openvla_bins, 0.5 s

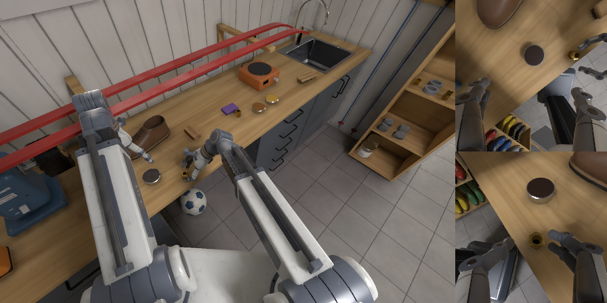R -177 89 849, -63 55 54, -16 -78 61, 54, tips 0 -36 146, 12 35 146, -12 35 146. L -351 27 705, 0 61 79, 100 4 -3, 126, tips 0 75 145, 12 -74 147, -12 -74 147. Camera 791, 0 -61 -79

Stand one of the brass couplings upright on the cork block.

121 134 148 128 125 124 73 128 136 128 128 120 129 128 120 129 128 128 128 128 128 128 255 128 128 128 128 128 128 128 128 128
